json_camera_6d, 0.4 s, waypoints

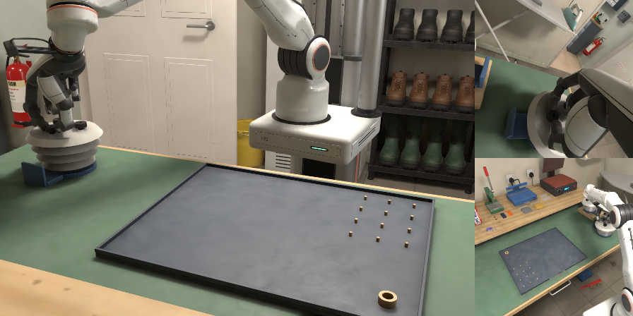R -394 -57 1073, 2 93 38, -64 -28 71, 3, tips 15 48 155, 35 83 157, 9 62 98, -14 58 89, -30 58 80. Base. Camera 1263, 0 -93 -36
{"arm": {"position": [-0.394, -0.057, 1.073], "rotation": [-0.766, 0.254, -0.591, -0.643, -0.278, 0.714], "gripper": 0.003, "thumb": [0.015, 0.048, 0.155], "index": [0.035, 0.083, 0.157], "middle": [0.009, 0.062, 0.098], "ring": [-0.014, 0.058, 0.089], "little": [-0.030, 0.058, 0.080]}, "base": [0.000, 0.000, 0.000]}

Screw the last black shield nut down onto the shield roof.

{"arm": {"position": [-0.394, -0.057, 1.072], "rotation": [-0.766, 0.239, -0.597, -0.643, -0.277, 0.714], "gripper": 0.000, "thumb": [0.026, 0.050, 0.153], "index": [0.026, 0.080, 0.154], "middle": [0.009, 0.062, 0.098], "ring": [-0.014, 0.058, 0.088], "little": [-0.030, 0.058, 0.079]}, "base": [0.000, 0.000, 0.000]}
